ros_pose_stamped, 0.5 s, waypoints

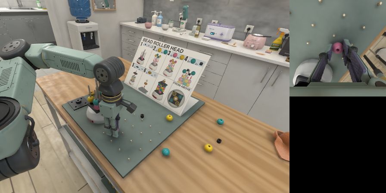R 505 -51 42, 0 0 -100, -95 -31 0, 26. Base. Camera 241 -349 470, 69 44 -57, 57 -82 6
pose: {position: {x: 0.5053, y: -0.0507, z: 0.0420}, orientation: {x: 0.808, y: -0.589, z: -0.001, w: 0.000}}
gripper: {position: 0.0260}
base: {forward: 0.0000, left: 0.0000, turn_left: 0.000}

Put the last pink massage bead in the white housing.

pose: {position: {x: 0.5186, y: 0.0319, z: 0.2216}, orientation: {x: 0.823, y: -0.569, z: -0.003, w: 0.000}}
gripper: {position: 0.0184}
base: {forward: -0.0001, left: 0.0001, turn_left: 0.000}
